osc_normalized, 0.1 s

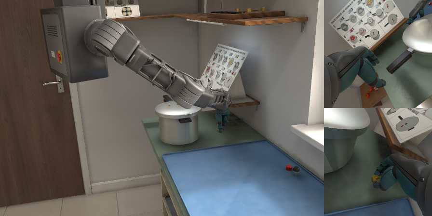R 633 -131 73, 0 0 -100, 74 67 0, 19, tips 15 30 123, 24 65 125, 6 63 124, -10 43 56. L 565 324 245, 1 0 -100, -87 49 -1, 60, tips 15 -9 124, 21 -84 125, 4 -84 125, -12 -85 122. Base. Camera -391 -1280 687, 49 82 -31, 85 -53 -6

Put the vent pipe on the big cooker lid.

[-0.012, 0.018, 0.144, 0.004, 0.000, 0.047, 0.91, 0.003, 0.011, -0.004, 0.000, -0.006, -0.003, 0.000, -0.006, -0.001, 0.000, 0.000, 0.000, 0.000, 0.000, 0.000, 0.000, 0.000, 0.000, -0.25, 0.000, 0.000, 0.000, 0.000, 0.000, 0.000, 0.000, 0.000, 0.000, 0.000, 0.000, 0.000, 0.000, 0.000, 0.000]
